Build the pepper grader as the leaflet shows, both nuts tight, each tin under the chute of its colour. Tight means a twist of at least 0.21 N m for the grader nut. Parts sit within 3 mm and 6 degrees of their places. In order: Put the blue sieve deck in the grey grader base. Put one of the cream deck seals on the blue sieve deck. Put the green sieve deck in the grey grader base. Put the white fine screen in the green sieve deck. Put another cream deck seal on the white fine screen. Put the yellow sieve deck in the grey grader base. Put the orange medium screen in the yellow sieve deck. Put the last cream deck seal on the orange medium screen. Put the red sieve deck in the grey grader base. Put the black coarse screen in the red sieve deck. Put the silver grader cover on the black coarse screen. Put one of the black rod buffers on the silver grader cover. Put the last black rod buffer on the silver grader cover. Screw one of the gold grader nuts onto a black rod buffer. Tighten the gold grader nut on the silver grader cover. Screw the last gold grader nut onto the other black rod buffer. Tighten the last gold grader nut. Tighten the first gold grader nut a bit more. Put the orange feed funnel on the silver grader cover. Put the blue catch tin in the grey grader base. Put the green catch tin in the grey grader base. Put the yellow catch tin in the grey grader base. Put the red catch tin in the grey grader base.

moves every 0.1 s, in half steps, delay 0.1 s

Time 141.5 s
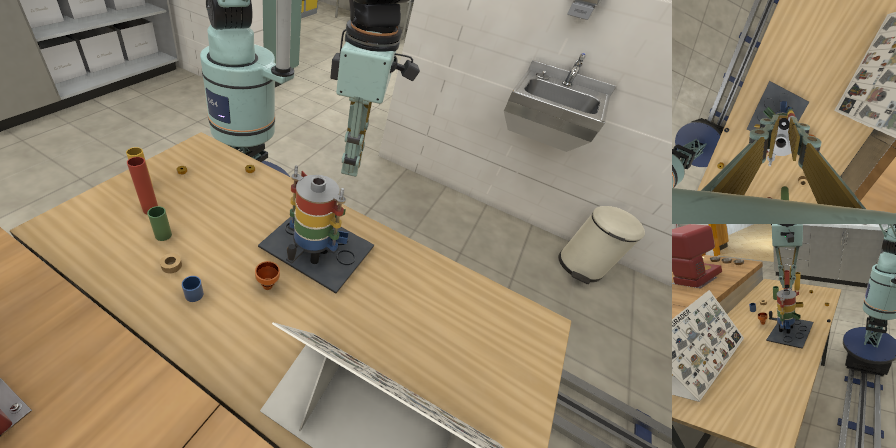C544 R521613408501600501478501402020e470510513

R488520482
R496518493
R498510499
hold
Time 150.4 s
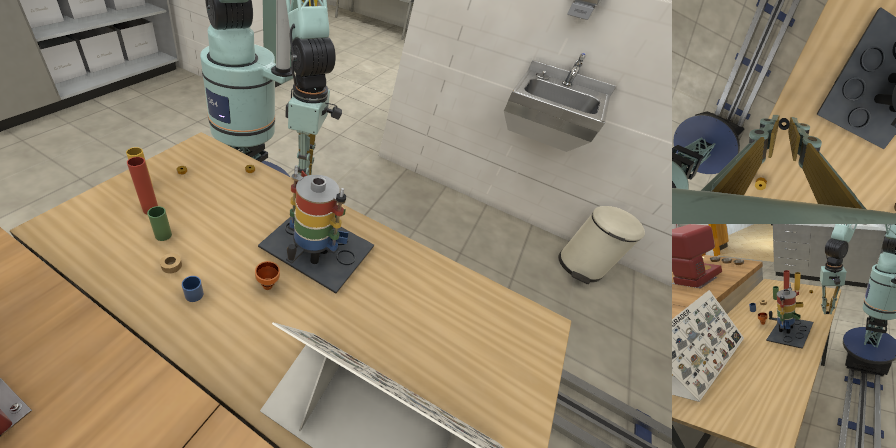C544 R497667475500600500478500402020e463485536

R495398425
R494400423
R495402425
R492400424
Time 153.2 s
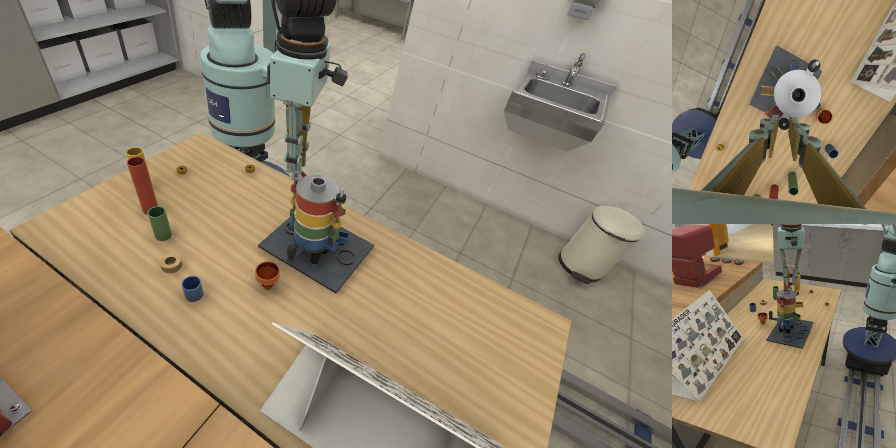C544 R493625422500600500478500402020e455493523

R500522500
R500514500
R500510500
hold
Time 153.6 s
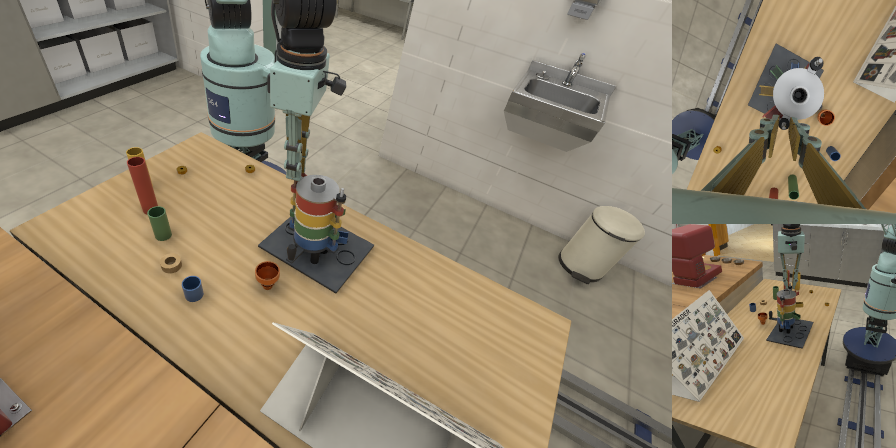C544 R493628423500600500478500402020e455494522

hold
R500500500
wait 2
R500500500500500500515
R500500500500500500509
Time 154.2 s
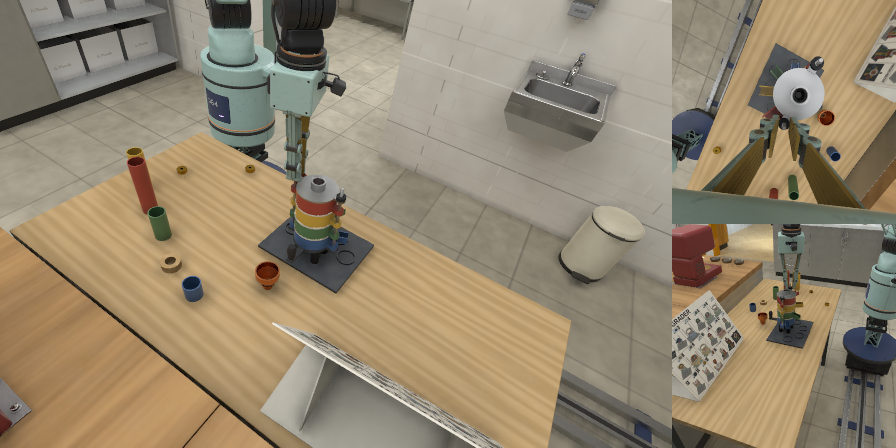C544 R493629422500600500478500402021e455494522

hold
hold
hold
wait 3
R500488500
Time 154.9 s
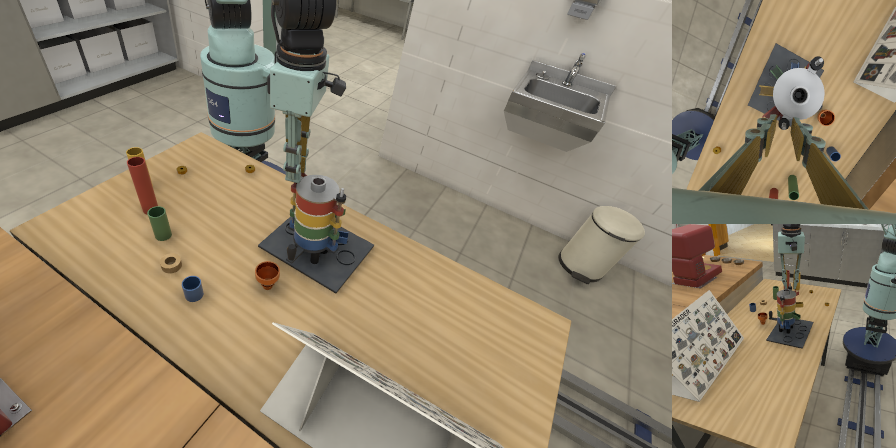C544 R493629422500600500478500402030e455494522

R498470500
R493438504500498500500
R484424512500494500500
R455456535500484500500
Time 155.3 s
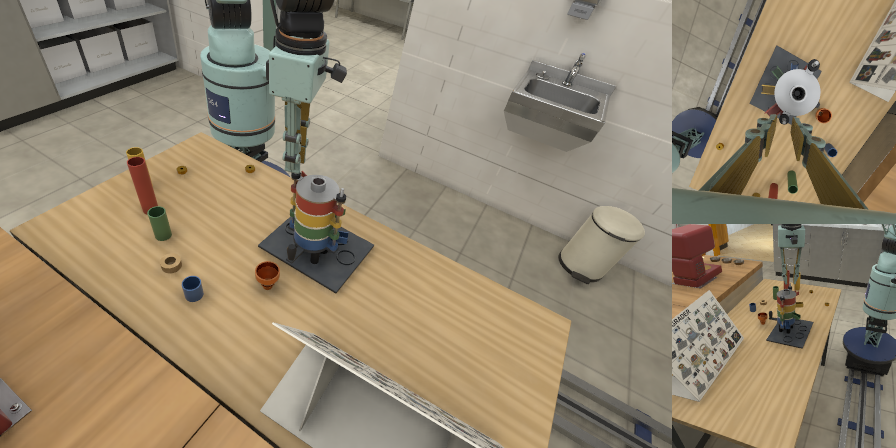C544 R491617424500600500480500402030e453489527

R423506555502474500500
R406540565502470500500
R407548567502468500500
R409552567500468502500
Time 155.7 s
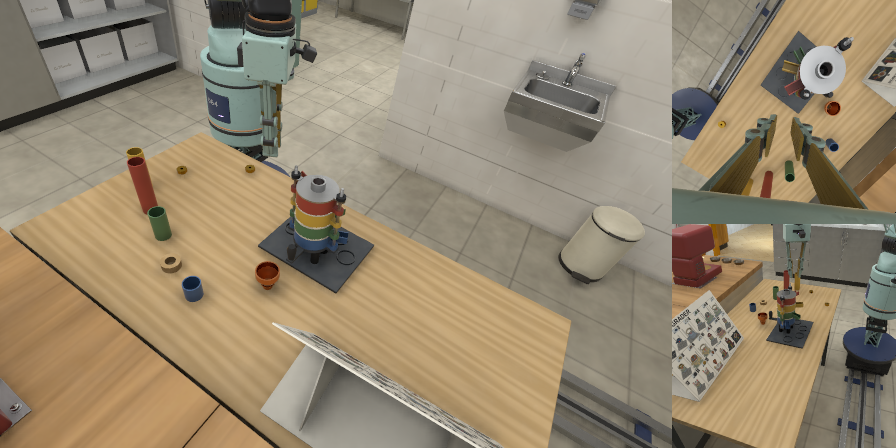C544 R474623436501600499501499400030e443480535

R407554567501468504500
R409552569503468503500
R409554567503470503500
R408554565502470501500
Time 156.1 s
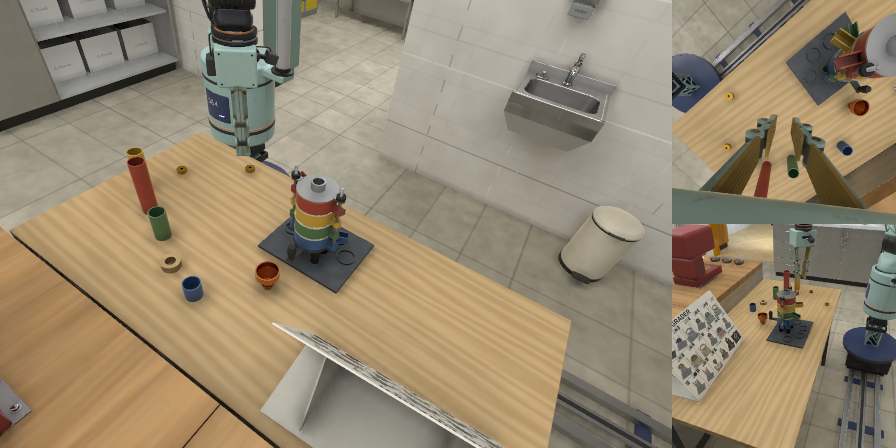C544 R453635450501600499525499403030e434475540

R409552567502468501500
R408554565503468503500
R409554567503470503500
R409554567501470504500
